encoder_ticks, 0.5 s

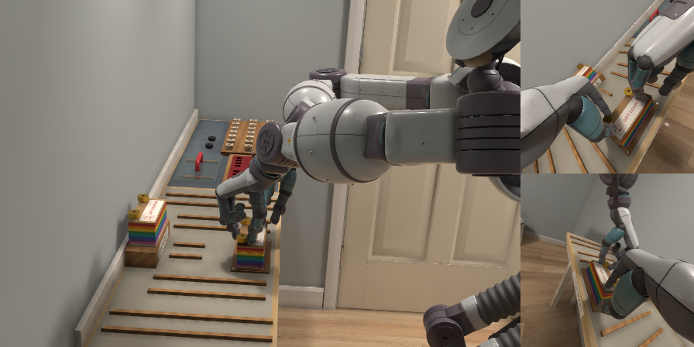R joints 118 38 -87 123 53 -47 43, 643 118 68, 13 25 -96, 55 78 28, 16, tips 22 32 153, 23 84 155, 9 54 93. L joints -17 121 46 119 84 -41 34, 694 230 75, -7 -1 -100, -88 47 5, 7, tips 24 -38 153, 26 -76 155, 9 -55 79. Torso joints 283. Base. Camera 616 1489 681, 3 -94 -35, -100 -5 4
3393,2478,1058,3449,2648,1517,2537,16,22,32,153,23,84,155,9,54,93,1859,3420,2568,3405,3007,1582,2430,7,24,-38,153,26,-76,155,9,-55,79,283,0,0,2048

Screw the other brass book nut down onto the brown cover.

3394,2475,1054,3445,2653,1513,2534,16,22,32,153,23,82,154,9,54,93,1861,3423,2565,3408,2991,1578,2447,10,24,-37,154,26,-77,155,9,-55,79,283,0,0,2048
